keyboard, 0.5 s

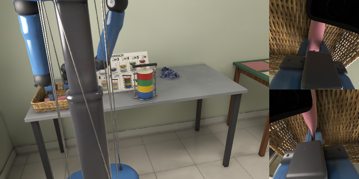R -484 686 1385, 1 100 -8, -15 8 99, 13. L -611 686 1364, 1 100 -7, 17 -7 -98, 42. Base. Camera 715, -2 42 91, 100 4 0

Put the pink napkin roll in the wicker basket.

R> f2 w1 i2 x1 L> f3 w1 i2 j1 x3
